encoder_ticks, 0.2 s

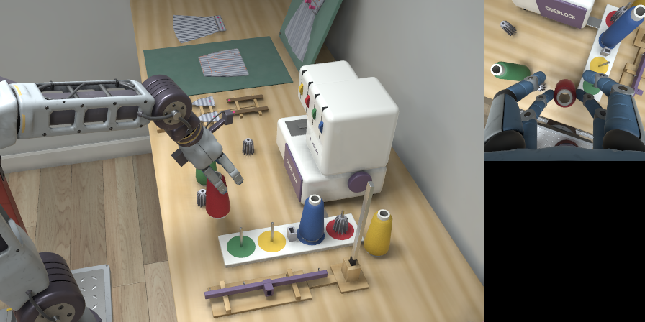R joints -20 -15 123 0 47 90, 695 139 149, 40 15 -90, 35 -94 0, 57, tips 18 -36 146, 18 36 147, -18 25 151, -18 -25 151. Torso joints 151. Camera 560 -707 944, 16 73 -66, 98 -21 -1
1820,1873,3446,2050,2584,3068,57,18,-36,146,18,36,147,-18,25,151,-18,-25,151,151

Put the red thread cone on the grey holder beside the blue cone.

1877,1889,3355,2068,2661,3029,57,18,-37,146,18,37,147,-18,8,147,-18,-8,147,151
